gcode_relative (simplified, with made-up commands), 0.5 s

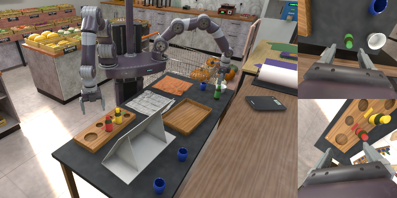R 382 -345 202, 0 0 -100, 0 100 0, 94. L 275 594 164, -1 -1 -100, -58 82 0, 68. Base. Camera 1302 -399 836, -78 32 -54, 37 93 2

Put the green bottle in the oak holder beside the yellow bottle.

T2 G91 G1 X-4.5 Y4.3 Z-51.3 A-0.2 B-0.4 C0.0 S68.0
